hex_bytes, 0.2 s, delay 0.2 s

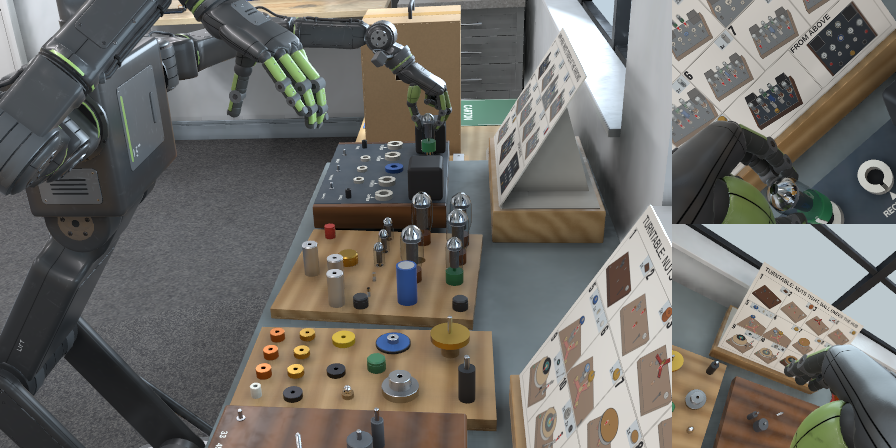R -94 283 940, -1 100 0, 92 1 -40, 96, tips 15 -12 123, 21 106 124, 4 106 125, -13 107 122, -28 104 102. L 170 574 1729, 0 100 -1, -96 0 29, 22, tips 15 -27 124, 24 -65 125, 5 -62 125, -10 -43 56, -22 -42 51. Base. Camera 735, -3 42 91, 100 7 0

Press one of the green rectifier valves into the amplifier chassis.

8008008008008008000008008008008008008008008008008008008008008008007E780A82F80482A7C8EE18007BE7DA80281C7F38038177F4800800800800800800800800800
